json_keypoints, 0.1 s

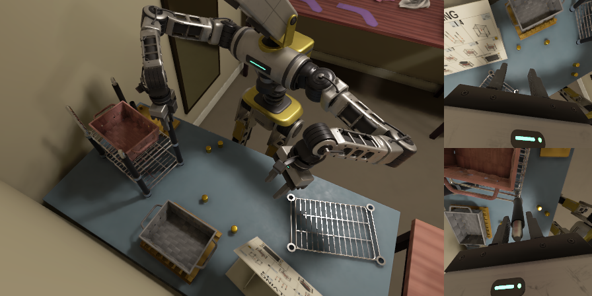R 469 -109 290, 0 0 -100, -86 -51 0, 34. L 418 334 329, 38 -17 -91, -43 -91 -1, 44. Base. Camera 733 463 986, -38 -42 -82, -71 70 -2
{"right": {"points": [468.4, -109.3, 410.0, 491.9, -95.9, 290.1, 445.6, -123.1, 290.0]}, "left": {"points": [372.2, 354.9, 438.3, 403.9, 305.4, 328.9, 431.2, 363.5, 329.4]}, "base": [0.0, 0.0, 0.000]}

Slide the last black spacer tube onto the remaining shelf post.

{"right": {"points": [468.4, -109.3, 426.0, 491.9, -95.9, 306.1, 445.6, -123.1, 306.0]}, "left": {"points": [372.2, 355.0, 438.5, 403.9, 305.6, 329.0, 431.2, 363.7, 329.5]}, "base": [0.0, -0.1, 0.000]}
